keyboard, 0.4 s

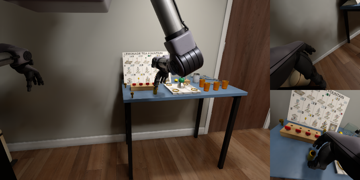R 142 299 927, -27 96 4, 14 0 99, 50, tips 15 14 124, 23 79 125, 5 79 125, -11 40 66, -27 38 59. L -577 236 759, 0 100 0, 11 0 -99, 96, tips 15 12 123, 26 -105 124, 5 -106 125, -16 -106 122, -40 -102 103. Base. Camera 361, 0 33 94, 100 1 0

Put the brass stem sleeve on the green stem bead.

R> a1 f18 x7 thumb 0 4 0 index 0 -2 0 middle 0 -3 0 ring 0 0 -1 little 0 0 -1
